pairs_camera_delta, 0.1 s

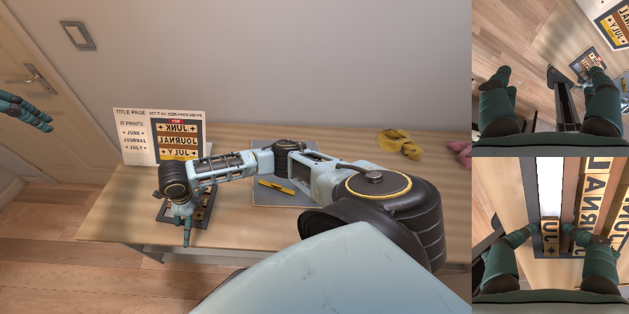R -150 192 576, -1 64 76, 16 -75 64, 33, tips 19 -25 131, 19 25 131, -19 94 113, -19 -94 114. L -437 -41 318, 0 64 77, 81 -45 38, 112, tips 19 66 131, 19 -66 131, -19 -66 131, -19 66 131. Base. Head -36 50. Camera 600, 0 -64 -77

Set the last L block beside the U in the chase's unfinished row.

R: position x=+0 y=-3 z=-4 grip=-1 thumb thumb_x=+0 thumb_y=+0 thumb_z=+0 index index_x=+0 index_y=+0 index_z=+0 middle middle_x=+0 middle_y=+0 middle_z=+0 ring ring_x=+0 ring_y=+0 ring_z=+0 | L: position x=+0 y=+0 z=+0 rotation rx=+0.0 ry=+0.0 rz=+0.0 | base forward=+0 left=+0 turn_left=+0.0
